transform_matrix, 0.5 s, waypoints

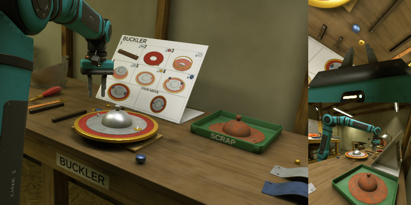R 535 518 66, 0 0 -100, -95 31 0, 35. Camera 58 -403 342, 61 74 -28, 79 -61 7
matrix: -0.312 -0.950 0.001 0.535 -0.950 0.312 -0.004 0.518 0.003 -0.002 -1.000 0.066; gripper: 0.035

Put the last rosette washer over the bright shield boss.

matrix: -0.290 -0.957 -0.001 0.532 -0.957 0.290 -0.001 0.526 0.002 0.001 -1.000 0.012
